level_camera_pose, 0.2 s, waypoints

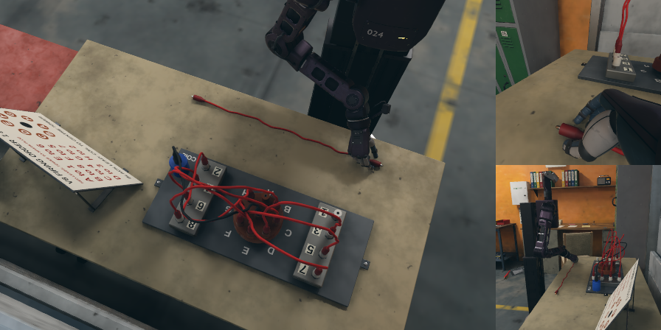R 364 1162 541, 55 80 -24, -40 0 -92, 16, tips 13 19 104, 13 59 105, 5 37 63, -8 34 55, -18 33 50. Base. Camera 1178, 0 91 41, 100 1 0
R591791385555580476460500408016t500500500i500500500m500500500r500500500l500500500 B500500500

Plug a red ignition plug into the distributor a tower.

R591791385555580476460500408009t500505500i500497500m500499499r500501499
